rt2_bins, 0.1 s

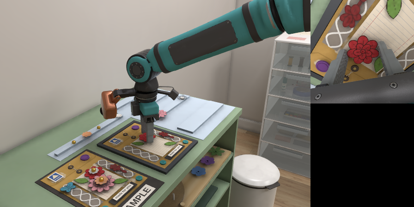R 637 -55 16, 0 0 -100, -65 76 0, 52. Camera 290 671 494, 36 -83 -42, -92 -39 -2

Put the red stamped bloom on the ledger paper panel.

0 128 128 128 128 128 128 149
